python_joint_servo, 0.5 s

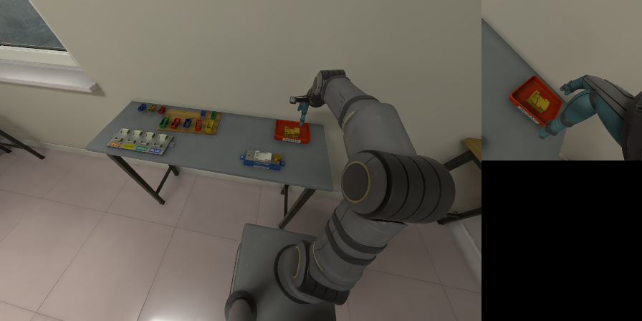R joints 6 12 10 90 -7 42 8, 563 33 168, 0 0 -100, 100 -1 0, 80, tips 13 -7 104, 20 85 106, 5 86 105. Torso joints 386. Base. Camera 12 172 576, 58 11 -81, 19 -98 0
arm.servo_j([0.101, 0.207, 0.179, 1.564, -0.124, 0.730, 0.136])
arm.gripper.move(0.080)
arm.move_thumb(0.013, -0.007, 0.104)
arm.move_index(0.020, 0.085, 0.106)
arm.move_middle(0.005, 0.086, 0.105)
torso.move(0.386)
base.move(0.000, 0.000, 0.000)

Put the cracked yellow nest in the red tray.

finish()
